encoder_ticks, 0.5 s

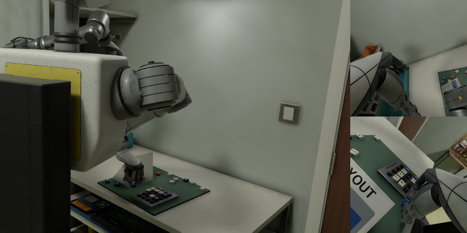R joints 84 8 -107 68 -87 93 -2, 494 5 57, 0 0 -100, -20 -98 0, 5, tips 17 36 122, 18 66 124, 7 48 70, -11 45 63. L joints 79 60 -46 129 71 -102 79, 591 160 493, 0 0 -100, -100 0 0, 104, tips 9 10 133, 25 -112 135, 6 -113 135, -11 -113 131. Torso joints 835. Base. Camera -667 -537 621, 93 30 -20, 32 -94 7
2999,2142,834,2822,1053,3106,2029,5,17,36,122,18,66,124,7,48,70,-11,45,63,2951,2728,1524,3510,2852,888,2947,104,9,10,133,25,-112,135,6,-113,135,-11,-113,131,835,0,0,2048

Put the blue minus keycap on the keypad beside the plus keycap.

2911,2317,911,2829,1228,3086,2357,0,17,41,121,19,61,122,7,48,70,-11,45,62,2951,2729,1524,3511,2853,888,2947,104,9,10,133,25,-112,135,6,-113,135,-11,-113,131,835,0,0,2048
